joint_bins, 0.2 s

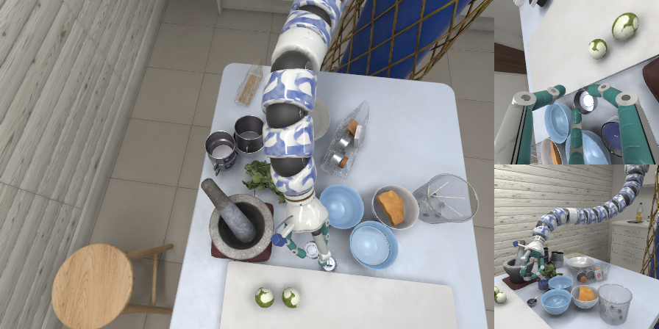R joints -56 16 16 11 53 -21 130, 755 428 117, 16 69 -70, -16 -68 -71, 41, tips 0 -28 147, 25 14 146, -25 14 147. Torso joints 632. Camera 884 370 761, -19 -29 -94, -80 60 -2

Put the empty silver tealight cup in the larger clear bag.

127 128 128 129 127 128 128 67 128 128 128 128 128 128 128 128 128 128
